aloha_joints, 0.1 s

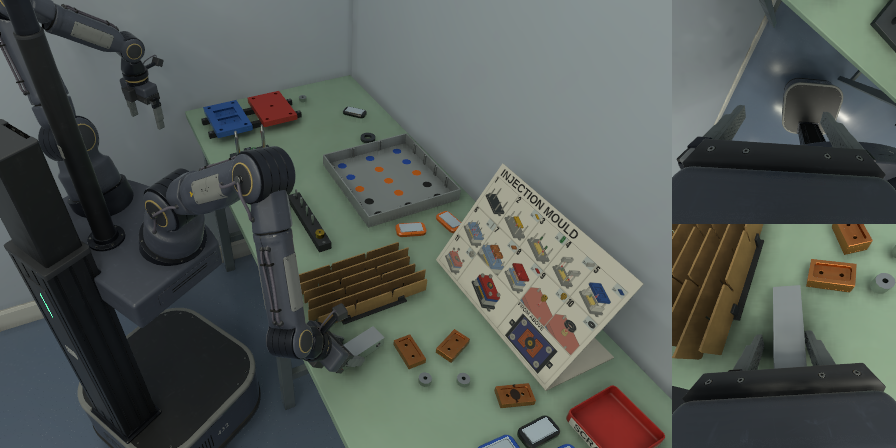R joints 89 35 -21 98 75 61 -146, 100 -647 16, 64 -16 -75, -24 -97 0, 60. L joints 11 5 10 124 -26 54 14, 330 259 161, 0 0 -100, 0 -100 0, 110. Torso joints 503. Base. Camera -502 -1065 1058, 59 44 -67, 60 -80 0
[0.198, 0.080, 0.167, 2.168, -0.456, 0.936, 0.250, 1.00, 1.554, 0.615, -0.362, 1.707, 1.309, 1.067, -2.545, 0.54, 0.503, 0.000, 0.000, 0.000]

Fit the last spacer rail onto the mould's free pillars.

[0.198, 0.080, 0.167, 2.168, -0.456, 0.936, 0.250, 1.00, 1.554, 0.615, -0.363, 1.707, 1.308, 1.068, -2.544, 0.18, 0.503, 0.000, 0.000, 0.000]
